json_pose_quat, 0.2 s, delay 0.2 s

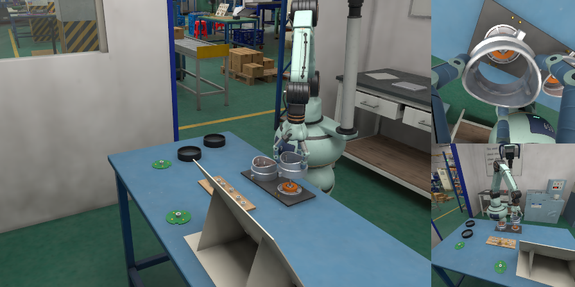R 304 322 139, -1 0 -100, 0 -100 0, 92, tips 0 -55 146, 46 26 146, -47 27 146. Base. Camera 1154 1308 749, -43 -81 -39, -88 47 0
{"arm": {"position": [0.304, 0.322, 0.139], "rotation": [0.002, -1.000, 0.002, 0.005], "gripper": 0.092, "thumb": [0.000, -0.055, 0.146], "index": [0.046, 0.026, 0.146], "middle": [-0.047, 0.027, 0.146]}, "base": [0.000, 0.000, 0.000]}

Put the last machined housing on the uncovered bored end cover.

{"arm": {"position": [0.317, 0.329, 0.125], "rotation": [0.003, -1.000, 0.002, 0.003], "gripper": 0.077, "thumb": [0.000, -0.032, 0.144], "index": [0.016, 0.010, 0.139], "middle": [-0.016, 0.010, 0.140]}}
